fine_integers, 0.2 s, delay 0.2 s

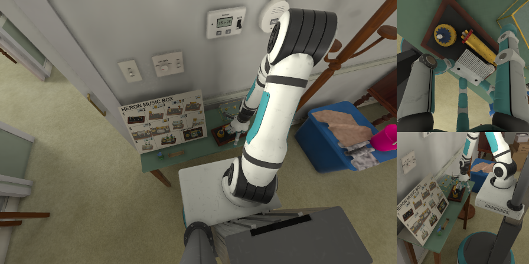R 393 -150 90, 4 0 -100, -9 -100 0, 45, tips 0 -39 145, 100 -33 140, 26 38 146, -3 5 146, -90 -29 145. Camera 6 172 915, 46 -10 -88, -21 -98 0
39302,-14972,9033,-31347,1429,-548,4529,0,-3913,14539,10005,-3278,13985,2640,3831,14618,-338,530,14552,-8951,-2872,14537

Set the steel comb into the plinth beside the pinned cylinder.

39262,-14844,8915,-31423,1410,-421,3012,0,-2217,13848,9989,-3266,14028,983,1713,13626,883,299,14006,-8944,-2861,14544
